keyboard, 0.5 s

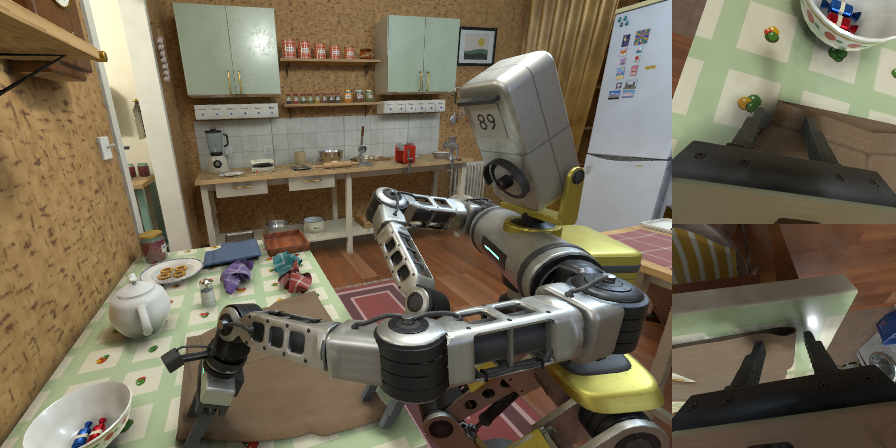R 56 500 451, -45 87 -21, 42 0 -91, 54. L -268 500 425, -47 87 -17, -34 0 94, 54. Base. Camera 1268, -1 31 95, 100 4 0

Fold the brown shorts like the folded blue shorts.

R> a1 f2 w2 x8 L> f3 w2 x8
